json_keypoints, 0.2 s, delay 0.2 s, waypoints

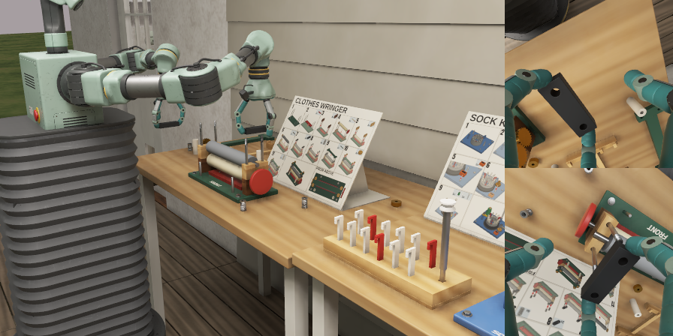R 485 -409 217, -1 0 -100, 1 100 0, 87, tips 0 -50 146, 45 25 147, -45 26 147. L 402 115 172, -4 18 -98, -8 98 19, 86, tips 0 50 147, 44 -26 146, -45 -26 147. Base. Camera -365 -1760 566, 50 82 -28, 85 -53 -3
{"right": {"points": [486.0, -409.1, 337.5, 484.6, -462.4, 217.5, 485.4, -355.8, 217.5], "thumb": [0.0, -50.1, 146.4], "index": [45.1, 25.1, 146.6], "middle": [-45.3, 25.8, 146.7]}, "left": {"points": [406.2, 92.8, 290.0, 397.2, 166.7, 182.0, 405.9, 62.9, 162.3], "thumb": [0.0, 50.0, 146.7], "index": [44.4, -25.8, 146.4], "middle": [-44.5, -26.2, 146.5]}, "base": [0.0, 0.0, 0.000]}

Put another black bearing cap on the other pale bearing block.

{"right": {"points": [485.7, -408.8, 337.4, 484.9, -454.5, 217.4, 484.9, -363.2, 217.3], "thumb": [0.0, -50.5, 146.4], "index": [24.7, 23.1, 143.6], "middle": [-25.3, 22.7, 144.7]}, "left": {"points": [457.8, -31.1, 323.2, 448.0, 33.9, 213.0, 457.1, -55.3, 197.2], "thumb": [0.0, 50.1, 146.7], "index": [-0.5, -19.6, 133.4], "middle": [0.5, -20.6, 133.4]}, "base": [0.1, 0.2, 0.001]}
